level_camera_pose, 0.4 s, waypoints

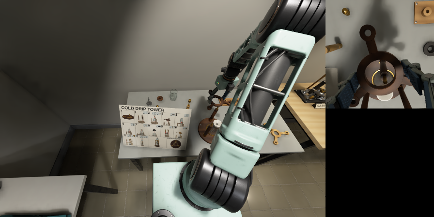R 347 629 518, 1 100 1, 97 -2 25, 88. Base. Camera 1575, 0 82 58, 100 0 0
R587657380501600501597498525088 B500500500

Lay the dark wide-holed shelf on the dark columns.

R590659356501600500600499507076
